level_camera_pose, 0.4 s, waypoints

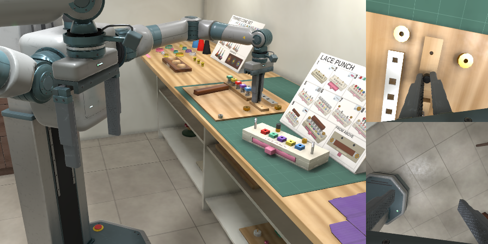R -162 310 635, 0 100 0, -35 0 -94, 128. L 316 544 1548, 0 100 0, -81 0 -59, 14. Base. Camera 1382, 0 39 92, 100 0 0
R460578409500600500465500406128 L579636637500600500419500441014 B500500500

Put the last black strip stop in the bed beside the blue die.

R459578409500600500465500406128 L579630634501600499419501441000
